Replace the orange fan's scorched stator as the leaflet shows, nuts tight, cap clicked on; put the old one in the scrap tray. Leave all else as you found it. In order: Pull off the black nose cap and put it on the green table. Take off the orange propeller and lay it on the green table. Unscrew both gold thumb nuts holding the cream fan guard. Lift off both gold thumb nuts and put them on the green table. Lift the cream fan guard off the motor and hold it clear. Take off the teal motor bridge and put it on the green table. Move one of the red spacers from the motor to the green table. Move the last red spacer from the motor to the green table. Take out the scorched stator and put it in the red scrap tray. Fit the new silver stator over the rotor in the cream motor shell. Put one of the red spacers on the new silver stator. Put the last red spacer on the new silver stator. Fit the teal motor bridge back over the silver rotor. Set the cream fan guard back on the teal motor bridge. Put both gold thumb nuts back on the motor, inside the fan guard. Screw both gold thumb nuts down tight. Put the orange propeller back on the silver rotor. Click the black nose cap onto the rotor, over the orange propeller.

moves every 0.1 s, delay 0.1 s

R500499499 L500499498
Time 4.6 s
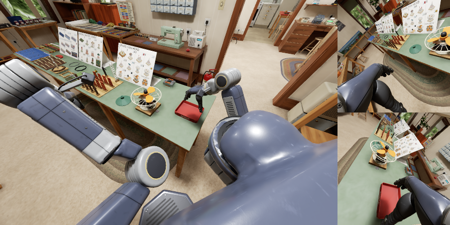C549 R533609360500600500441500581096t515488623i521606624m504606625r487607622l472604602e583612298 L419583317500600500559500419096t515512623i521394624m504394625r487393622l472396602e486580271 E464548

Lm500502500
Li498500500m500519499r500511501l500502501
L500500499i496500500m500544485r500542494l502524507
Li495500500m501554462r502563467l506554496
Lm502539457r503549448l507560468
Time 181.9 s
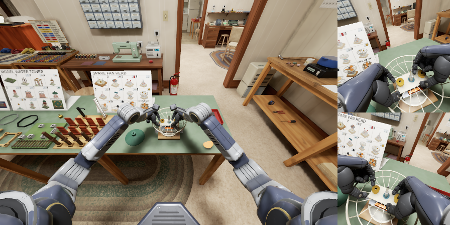C545 R506627354458591500499500600014t519528624i515570626m507543574r490540566l479539559e577620284 L486626355542591500501500400014t513473623i515431625m507456574r490459566l479461559e410615282 E500545

R522502496t496496500 L523502493t502503501e511500510
R524502506t497497500i498491498 L525502502e512497514
R519502524i496487498 L517503518i502513500e509491518
R509501534i496483497 L504503529i503516499e504488517
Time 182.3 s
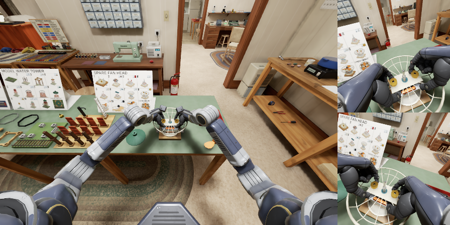C545 R513627355458591499498500600021t515525624i518579627m506543574r490540566l479539559e580622279 L493627355542591500502500400021t515475624i514423626m507456574r490460566l479461559e414615284 E500545

R491500527i499493499 L489502526i502510499
R482501516i499501500 L482501516i500500499
R486501507i499503501 L486501508i499496500
Rt508508500i500503501 Lt494494499
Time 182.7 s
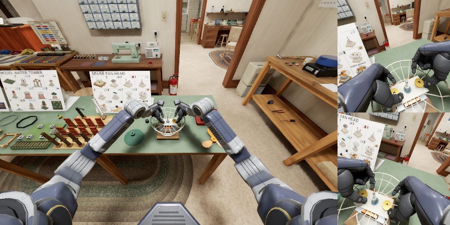C545 R510626364458591499499501600022t508517624i515566625m507543574r490540566l479539559e577617287 L489627363542591499500499400020t521481625i516435625m507456574r490460566l479461559e411612288 E500545

Rt511510500 L493501505t493492499
Rt513512500 Lt492490499
R491504503t515514500 L490501505t491489498
R482504502t517515499 L482501505t490487498
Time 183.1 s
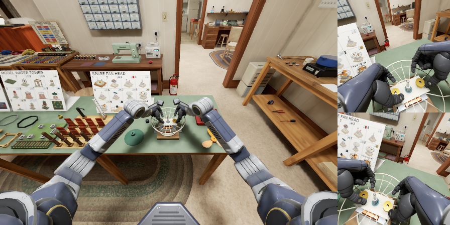C545 R509626365458591499499500600025t506516624i515569626m507543574r490540566l479539559e576616288 L488627364542591500500499400024t521483625i515431625m507456574r490460566l479461559e411612289 E500545

R477504497t519517499 L478501500t489485497
R483504481t523520498 L485501485t489482496
R492504470t526522498e505517475 L499502472t495485496e498510486
R507502476t507508498e509514475 L509502475t501499500e502506494
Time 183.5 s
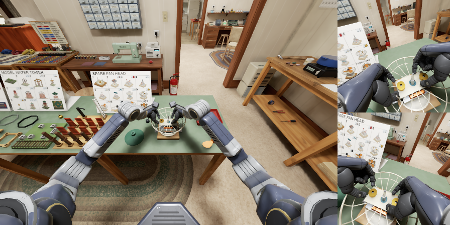C545 R505627358458591499499501600012t522530624i515569626m507543574r490540566l479539559e576618287 L484627358542591500501500400011t510469622i515431625m507456574r490460566l479461559e410614284 E500545

R516500486t493494501 L518502485t505506502
R521502495t490490502 L523502494t505508502
R523502505t492492501i499490498 L525502502
R516502522t496496501i498485498 L518503517t501503501i502511500
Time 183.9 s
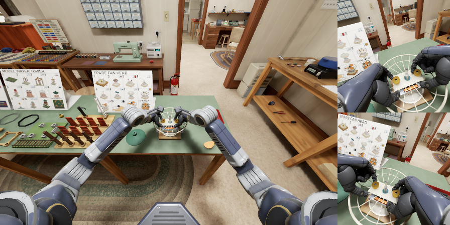C545 R510626352457590500498499600019t519528624i518581627m507543574r490540566l479539559e580622279 L489626353542591501503500400019t514473624i513421626m507456574r490460566l479461559e413615283 E500545

R507501533i497481497 L504502528i503515499
R489501527i499493498 L488502526i502509499
R479502516i499501500 L479502517i500501500e493495501
R476501507i499504501 L476501508i499497500e491498496
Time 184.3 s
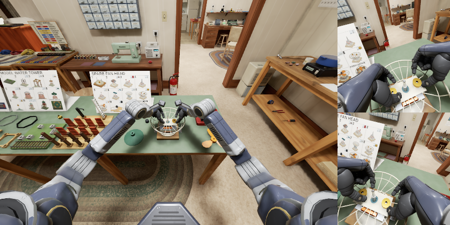C545 R510627363457590499499500600018t513521625i516565624m507543574r490540566l479539559e577618286 L490627362542591499500499400018t516478625i516434625m507456574r490460566l479461559e412612288 E500545

R477503498t509509500 L477501500t494494499e491502492
R485505481t516512500e502510486 L484501484t493491498e493508486
R494505469t520515500i500501500e507516474 L496502473t493488498e498511484
R508502476t508508499 L509502475t497496499e504508493
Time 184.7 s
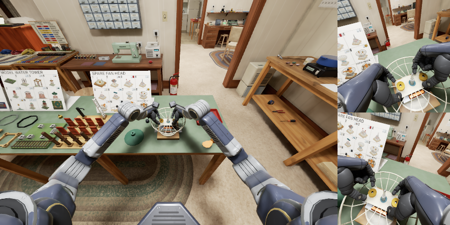C545 R505626360458591499499501600020t512521625i515568625m507543574r490540566l479539559e575617287 L484626360542591500501500400019t516478625i515432625m507456574r490460566l479461559e409613284 E500545

R517501486t499500500 L518502485t499500500e508503503
R522502495t496497501 L523502494t501502500e510500510
R523502505t496496501i499490499 L525502501e511497514
R517501523t498498500i497484498 L521503517i502507500e510491518
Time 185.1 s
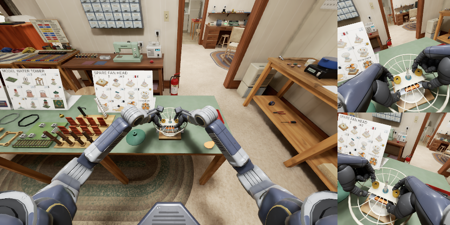C545 R511627352457590500498499600022t516526624i518582627m506543574r490540566l479539559e581622279 L490626354541591502504500400020t515475624i513424625m507456574r490460566l479461559e414615282 E500545

R508501534i497481498 L512503528t500501501i502510500e506488518
R491501527i499492499 L492502526i501508500
R479502516i500501500 L480501516i500501500
R475501507i500504501 L475502507
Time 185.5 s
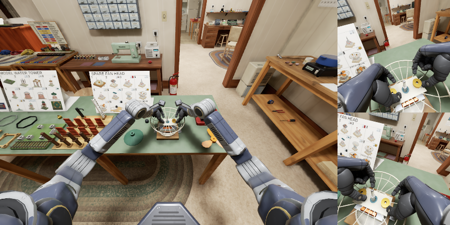C545 R510627363457590499499501600018t514521625i515565625m507543574r490540566l479539559e577617286 L490627362542591499501499400018t516477625i515433625m507456574r490460566l479461559e411612289 E500545

R477503500501498500500t508508500i500504500 L477502501501497500500t494495499i500498500
R487504489501491500500t515512501i500502500 L487502491500490500500t492493499i500498500
R495505483500485500500t521513501 L498502485500484500500t492490498
R503505491500483501500t518513499 L507503490500483500500t493491498
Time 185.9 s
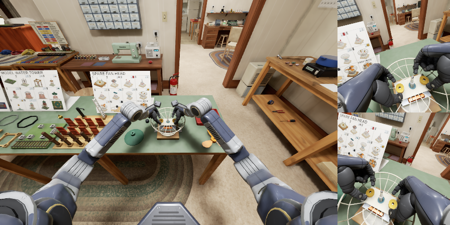C545 R506626361459591496490500599020t512522625i515569625m507543574r490540566l479539559e577616288 L485626360542591504511500401019t518478625i516431625m507456574r490460566l479461559e411614285 E500545

R509501500500484501500t503503499 L511502496500484500500t497499500e515501510
R508501502t496497500 L509502499
R502501502500498500500t494496501 Lt502503501
R498501501t495497501
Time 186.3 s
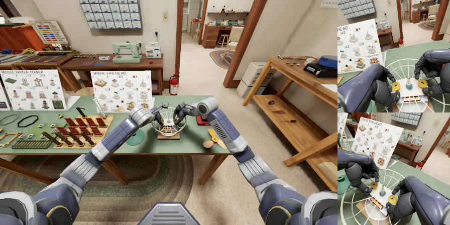C545 R509627359460591489473500596015t518526624i515569625m507543574r490540566l479539559e580616286 L488626358540591512528500404016t514474624i515431625m507456574r490460566l479461559e415616286 E500545

hold
Lt501502500
L500502501500499500500
R500502501 L501502500t500503500
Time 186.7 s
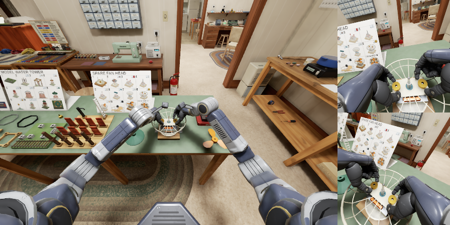C545 R509627359460591489472500596017t515524625i515569625m507543574r490540566l479539559e580616286 L488626358540591512528500404016t515475624i515431625m507456574r490460566l479461559e416616286 E500545

hold
Lt500501500
Rt500499499 L499502501
Lt500499500
Rt500502500i500499500 Lt500498500i500502500
Rt500504500i500496500 Lt500495500i500505500
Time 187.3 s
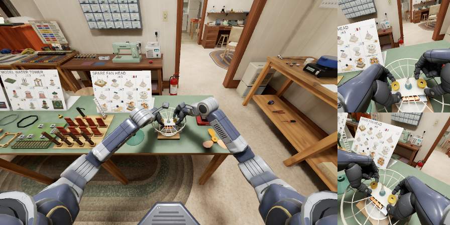C545 R509627359460591489472500596017t515524624i515569625m507543574r490540566l479539559e580616286 L489627358540591512529500404018t515476624i516431625m507456574r490460566l479461559e416616286 E500545

Ri500496500 Lt500495500
Rt500504500i500495500 Lt500498500i500501500
Rt500504500i500495500 Lt501489497i501510497m500501499r500500498l500500499
Rt500501500i500497500 Lt501480494i502519494m500500497r500500497l500500497
Rt501510497i502489496m500500498r500500498l500500499 Lt502474491i503524491r500500497
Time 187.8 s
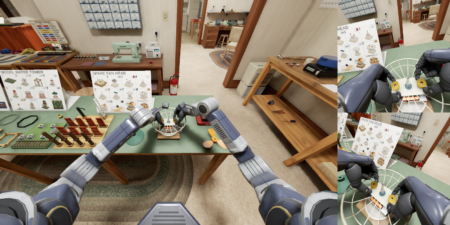C545 R509627359460591489472500596012t515528624i515565626m507543574r490540566l479539559e580616286 L489627358540591512529500404016t515475625i516433626m507456574r490460566l479461559e416616286 E500545

Rt501519494i503481493m500500497r500500497l500500497 Lt502475492m500500497r500500497l501499497
Rt502522492i504478491m500500497r500500497l501500497 Lt502474492m500500497r500500497
R499501501500505500500t501518494i503482493m500500497r500500497l501501497 L498502502500506500500i504524492m500500497r500500497l501499498
R500501500500513500500t501520494i503480493m500500497r500500497 L498502502500513500500m500500497r500500497l500500498
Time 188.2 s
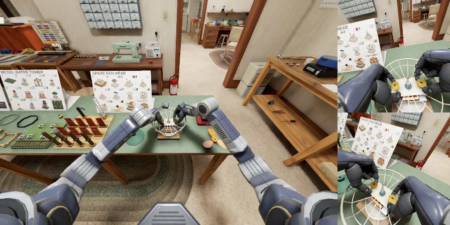C545 R509627359460591489473500596009t516529624i517564625m507543571r490540563l479539557e580616286 L489627358541591511527500404015t515475625i515435625m507456569r490460561l479460555e416616286 E500545

R499501500500517500500i502480493m500500497r500500497l500500498e499507491 L498502502500517500500
R499501499500518500500t502522492i503478491m500500497r500500497l500500498 L499502502500518500500t501473491i504522492m500500497r500499497l500500498
R499501499500518500500m500500497l500500498 L500502501500519500500i504524491m500500497l500499498
R499502500500518500500t504517495i501482494m500500497r500501497l500501498 L501502501500519499500
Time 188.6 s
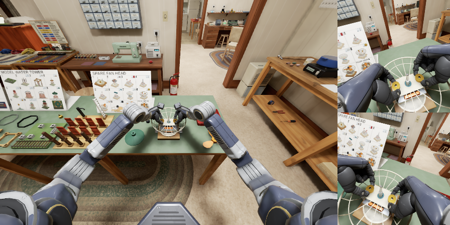C545 R509627359458591498495500600008t514530624i517563625m507544567r490540560l479540554e579619284 L488627358542591502506500400008t518469624i515436625m507456566r490460559l479460553e412614285 E500545

R498501500500518500500m500500497l500501498 L501502501500519499500m500499498r500499499l500499499e493490505
R498502500500518500500t507518495i501480493m500501498 L501502501499519499500
R499502500500518500500t509521493i503478491m500501498r500501499l500501499 L502502501499519500500
R499502500500518500500m500501499 L502502501500519500500t496479492r499499499
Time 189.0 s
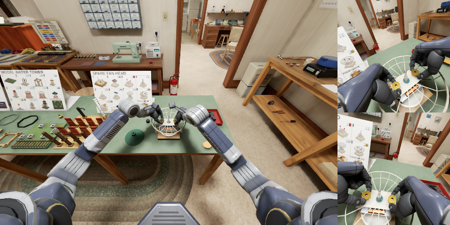C545 R509627358459591511526500597008t511531623i516563625m507544564r490541557l478541551e574621284 L488627359541591489475500403008t520469624i515437625m507455563r490458557l478459551e409611286 E500545

R498502500500519500500t510521493r499502499e492501504 L502502500499519499500
R498502500500519499500t511521493 L502502500499519499500
R498502500500513499500 L502502500499514500500t494478492
Rt513521493 L501502499499507500500
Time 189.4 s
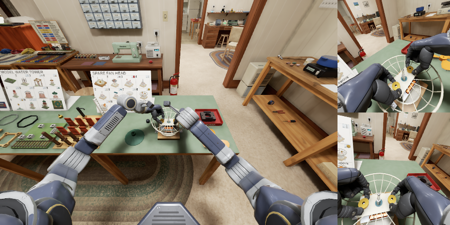C545 R509626358464591522551500586008t509531623i517563625m507545563r490543556l478542551e570621286 L488627359537591480451500413009t521469624i515437625m507455563r489458556l478458551e409607290 E500545

hold
hold
Rt509514496i501486495 Lt495486496i503516495
R499503501t502503499i500497499 L501503498t499497499i501504499
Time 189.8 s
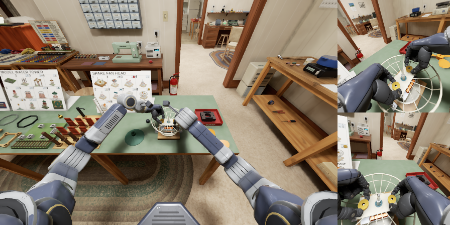C545 R509627358464591522552500585008t510531623i517563625m507545563r490543556l478542551e569621287 L488627359536591479449500414009t521469624i515437625m507455563r489458556l478458551e409606291 E500545

Rt500499500i500501500 Lt500501500i500499500
R499502501t500498500i500502500 L501502498t500502500i500498500
Rt500496500i500503500 L501501499t500504500i500497500
R498501501t501494501i500505500m500500501r500500501l500500501 L501501500t499506500i500496500m500500501r500500501l500500501
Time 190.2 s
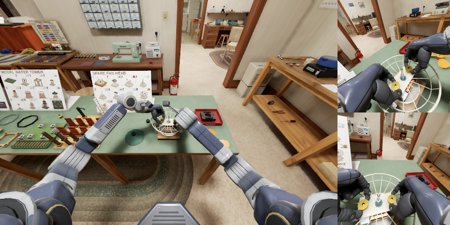C545 R509627358464591522552500585010t509530623i517566626m507545563r490543556l478542551e569621287 L488627359536591478448500414012t521471624i515433625m507455563r489458556l478458551e409606291 E500545

R498500501t503484501i499512500m500499505r500498504l500500503 Lt497509500i500491500m500501505r500501502
R498498501t505483501m500498507r500499503l500499503 L499499501t496508500i500493500m499500506r500502506l501502505
R499491501t504490501i499507500m500499507r500498506l501498505 L498491501t496505500m499500506r500501504l501501503
R499484501t502498501m500500506l501499503 L498483502m500500505l501502504
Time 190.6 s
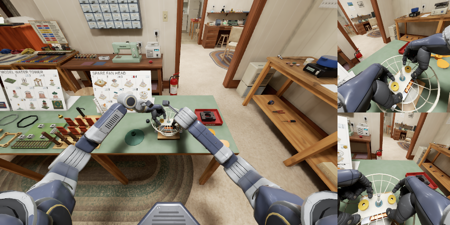C545 R509625358464591522553500585031t513514624i516577626m507543569r490541559l478541554e568620287 L489626358536591477448499415025t518480624i515425625m506455569r490459560l478460555e409606291 E500545

R502482501500499500500t501502500i499501500r500500504l500500503 L495481504500499500500t498501500m500501504r500500502l501502503e496487507
R508484499499497500500r500500502l500500502 L490484508500496500500m500501503
R523488495500492500500m500500501r500500502 L477489518500490500500r500500502l500500502
R538494490500486500500r500500502e532510472 L465495528500485500500r500500502
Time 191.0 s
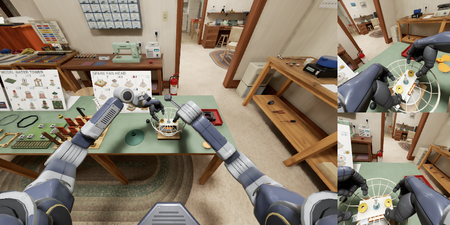C545 R512618357463591521549500587031t515515624i515579626m507543573r490540564l478540558e569618290 L486618361537591480452500412026t515482624i515424625m506456574r490459563l479462558e407602293 E500545

R544498488500483500500l501500501 L459500531500483500500r500500502
R543499488500482500500 L460505530500485500500r500500502l500499501
R537502491500483499500l501499501 L463517526501493502500
R532506494500483498500 L467528522502503505500e498498500
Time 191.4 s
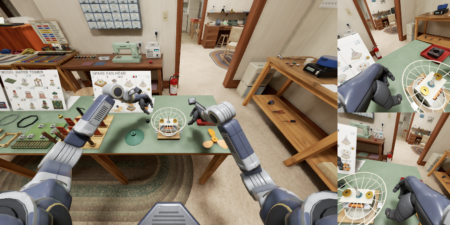C545 R531616352459591512526499597031t515515624i515579625m507543574r490540566l479540559e581622277 L468618374540591488472500404026t515482624i515424625m506457574r490459566l478461559e404600292 E500545

R528509496499482498500 L473535517502506506500e501500501
R526510497499483498500 L480537512502505505500e503504499
R525510496500483498500 L490537506
R525510496500482498500 L496533503500501501500
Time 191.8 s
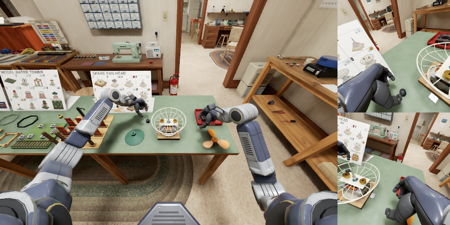C545 R543619349460592502503499600031t515515624i515579625m507543574r490540566l479539560e587623269 L459631380533594488466500406026t515482624i515424625m506457574r490459566l478461560e404601292 E500545

R525510496500483498500 L498520501
R525510496500483498500
R524511496500482498500 L499502501
R524510496501483498500e514492496
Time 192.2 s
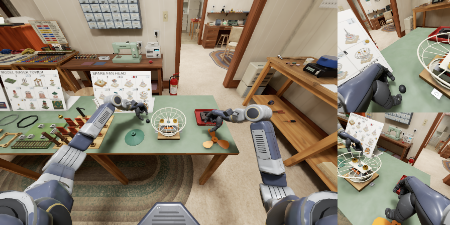C545 R554623346463593492476499597031t515515624i515579625m507543574r490540566l479539560e591622265 L458640380532594488465499406026t515482624i515424625m506457574r490459566l478461560e406604290 E500545

R525510496500483498500
R524511496500483498500
R521513497500484498500
R518516498500487498500
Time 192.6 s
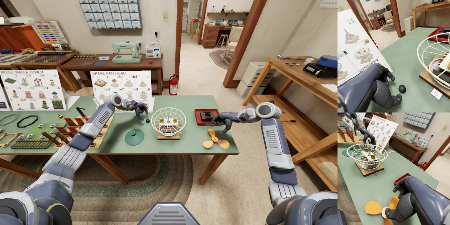C545 R567628344470594483449499586031t515515624i515579625m507543574r490540566l479539560e596618265 L458640380532594488465500406026t515482624i515424625m506457574r490459566l478461560e406604290 E500545

R511522499500492499500
R503526500
R500517500
R499506501
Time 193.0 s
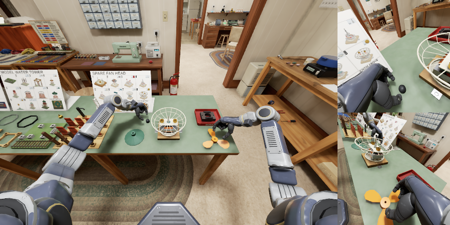C545 R571637343472594479440500580031t515515624i515579625m507543574r490540566l479539560e596618264 L458639380532594488465500406026t515482624i515424625m506457574r490459566l478461560e406604290 E500545

hold
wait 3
L498501502
R498500501
hold
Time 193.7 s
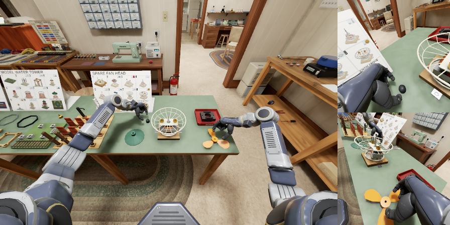C545 R571638343472594480441500581031t515515624i515579625m507543574r490540566l479539560e596619264 L458639380532594488465500406026t515482624i515424625m506457574r490459566l478461560e406604290 E500545

L499502502
hold
hold
R494510498500498500500 L505510498
R490519495500497500500 L510519495
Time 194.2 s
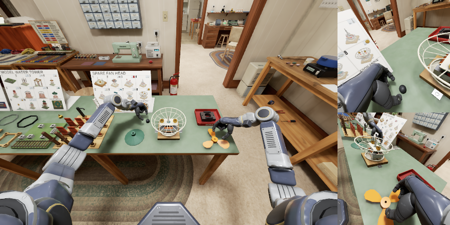C545 R571637343472594480441500581031t515515624i515579625m507543574r490540566l479539560e596619264 L457639380532594488465500406026t515482624i515424625m506457574r490459566l478461560e406604291 E500545

R492520495500497500500 L508520496
R496516498 L503517499
R498514500 L501516501
R499512501 L500513501
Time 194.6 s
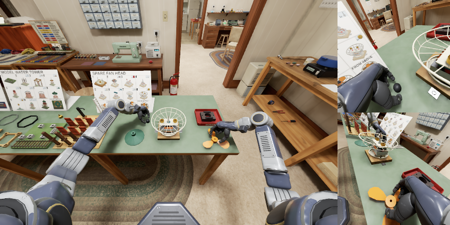C545 R568644341473594479438500578031t515515624i515579625m507543574r490540566l479539560e593622262 L461646379532594488465500406026t515482624i515424625m506457574r490459566l478461560e408608289 E500545

R499508501 L499508501
L499504501
hold
hold
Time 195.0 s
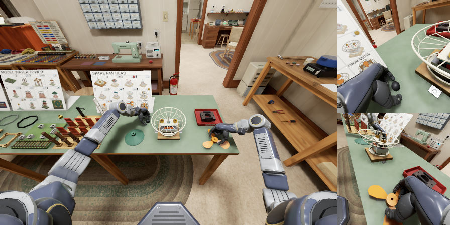C545 R568648341473594479438500578031t515515624i515579625m507543574r490540566l479539560e592623261 L461650378532594488465500406026t515482624i515424625m506457574r490459566l478461560e409609288 E500545

Rt500505500i500495500 Lt500496500i500505500
hold
Ri500495500 Lt500496500i500505500
Rt500504500i500494500 Lt500497500i500505500
Ri500494500 Lt500497500i500505500
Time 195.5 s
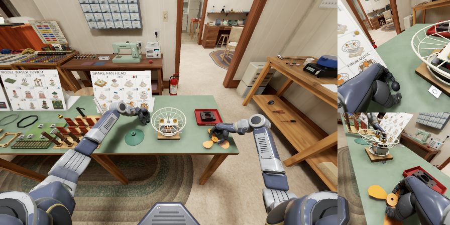C545 R568648341473594479438500578025t515519624i515574626m507543574r490540566l479539560e592623261 L461650378532594488465500406021t515478624i515428625m506457574r490459566l478461560e409609288 E500545

Rt500503500i500494500 Lt500497500i500505500
Rt499503500i500494500 Lt500497500i500506500
Rt500504500i500499499 Lt499496500i500506500
Rt500505499i501493498r500500499 Li500506500
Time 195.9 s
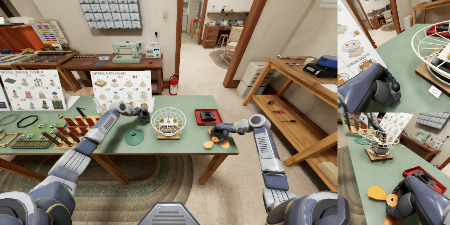C545 R568648341473594479438500578020t515521624i515569626m507543574r490540566l479539560e592623261 L461650378532594488465500406016t516475624i515432626m506457574r490459566l478461560e409609288 E500545

Rt501512498i502487497m500500497r500500497l500500498 Lt500496500i501507500
Rt501517496i503482495 Lt501497499i501506498
Rm500500497r500500497l501500497 Lt501490498i502512496m500500498r500500498l501500498
Rt501518496i502483495m500500497r500500497 Lt501485496i502515495m500500497r500500497
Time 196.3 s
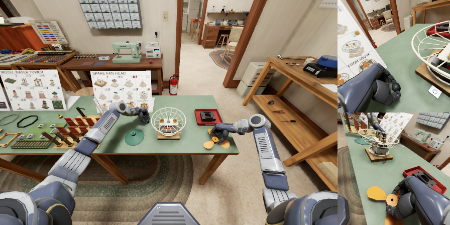C545 R568648341473594479438500578018t515522624i516566625m507543571r490540564l479539558e592623261 L461650379532594488465500406012t515473625i516437626m506457574r490459566l478461560e409609288 E500545

Rm500500497l501501497 Lt501490498i501508498m500500497l501500497
R499496501m500500497r500500497 L499494502t501492498i501505498m500500497r500500497
R499487501e507494500 L499481502m500500497r500500497l501500498e493491503
R499473501t502518496m500500497r500501497l500500498 L499469501i501506498m500500497l500500498e491487505
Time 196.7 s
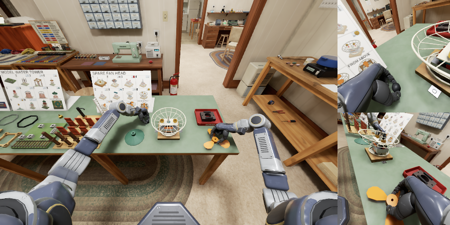C545 R568647341473594479438500578017t515523624i515566625m507543568r490540561l479540555e592623261 L461649378532594488465499406011t515473624i516438626m506456570r490459563l479461557e409609289 E500545

R499460501 L499463501t500494498m500500497r500500497l500500498e492486506
R499452501m500500497r500501497l500501498 L498458501e493483508
R498449501 L498453502t500494499i500508498m500500497r500499497l500499498e493479510
R492454503 L497454497e491480507
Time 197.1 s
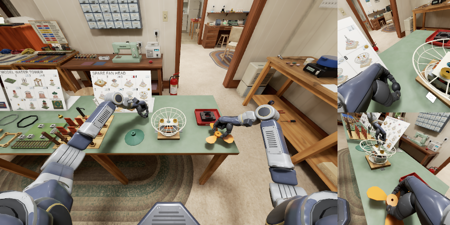C545 R568631341473594479438500578017t515523624i515566625m507543565r490541558l479540552e597617265 L461632378532594488465500406011t515472624i516437625m507456567r490460559l479460554e405602291 E500545

R482462506m500501499r500501499l500501499 L494459488e488485500
R470471509 L488468477t501492498m500499498r500499499l500499499e484493490
R459480512 L483478465t501490497i502509497r500499499e480502479
R452487514 L480484457t501488497i502511497l500499499e479507472
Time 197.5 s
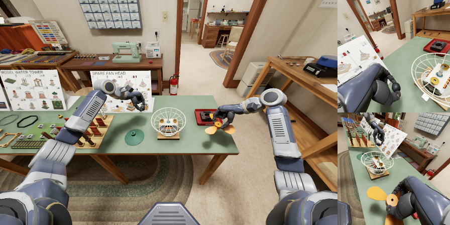C545 R561613343473594479438500578017t515523624i515566625m507544563r490542556l478542551e600609273 L458613372532594488465500406011t515473624i515438625m507456564r490459558l478459552e399596291 E500545

R450491514 L479486454t501487497i502513496r500499499e481508470
R450493514 L484490465t501486496i502514495e486505477
R450496515 L492496485t501484496i502516495
R449498515 L498501498
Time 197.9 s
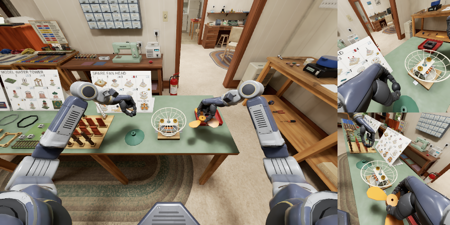C545 R540608348474594479437500578018t515523624i515566625m507544563r490542556l478542551e596606285 L451606354532594489466500406010t516472624i515438625m507455563r490457556l478458552e391599279 E500545

R449498515 Lt501487497i502513496l500500499
R449498515 Lt500493498i501509497m500500499r500499499
R449498514e480489521 Lt500495499i501507498
R452499513 Lm500500501l501500500
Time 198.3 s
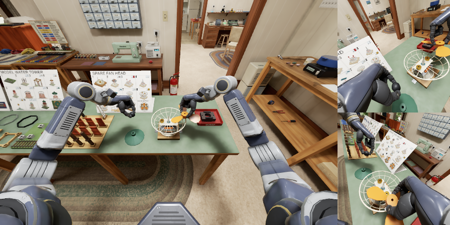C545 R517606354474594478437500578018t515523624i515566625m507544563r490542556l478542551e586602296 L451606353532594488465499406010t516472624i515438625m507455563r490457556l478458551e391599278 E500545

R458501512 Lm500500501r500500501l501500501
R470506509 Lt500493498
R486511505
R497512502
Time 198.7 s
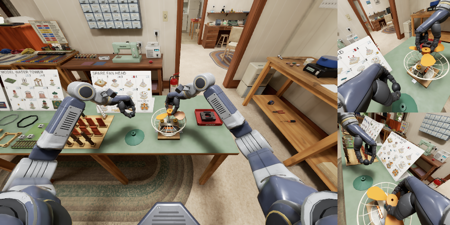C545 R500607359474594478437500578018t515523624i515566625m507544563r490542556l478542551e576598303 L451606353532594488465500406011t515473624i515438625m507455563r490457557l478458551e391599278 E500545

hold
hold
hold
R499502501
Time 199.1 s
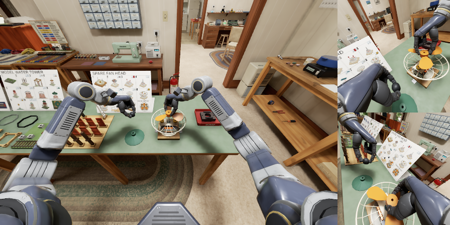C545 R499609359473594479438500578018t515523624i515566625m507544563r490542556l478542551e576600303 L451606353532594488465499406011t515473624i515438625m507455563r490457557l478458551e391599278 E500545

hold
R500502501
hold
R499502501t503518495r499501500
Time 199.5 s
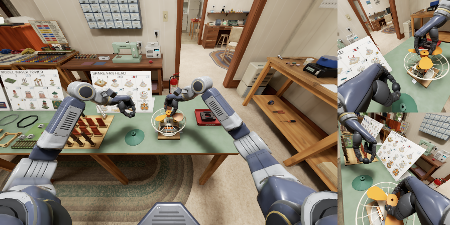C545 R499610359473594479438500578018t515523624i515566625m507544563r490542556l478542551e576600303 L451606353532594488465500406011t515473624i515438625m507455563r490457557l478458551e391599278 E500545

hold
hold
Rt502514497i502485496m500501500
R498503502t501507499i501492499r500501499
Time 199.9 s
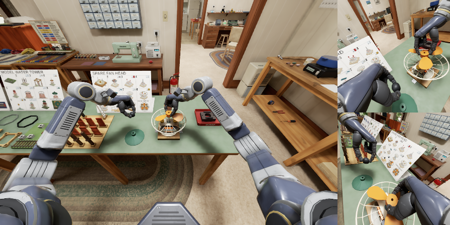C545 R499610359473594479438500578017t516523624i515567625m507544563r490543556l478542551e576600302 L451606353532594488465500406011t515473624i515438625m507455563r490457557l478458551e391599278 E500545

R497505502
R497507501r501500500
R498507501i501491498r500500501
R499506501
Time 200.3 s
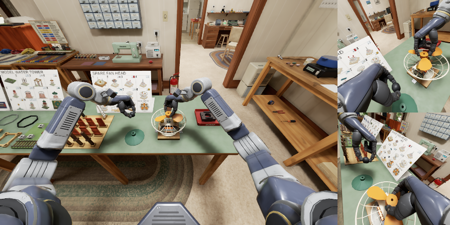C545 R499611359473594479438500578019t516522624i515567626m507545563r490543556l478542551e576601302 L451606353532594488465500406011t515473624i515438625m507455563r490457557l478458551e391599278 E500545

R499506502
hold
R499502501
hold
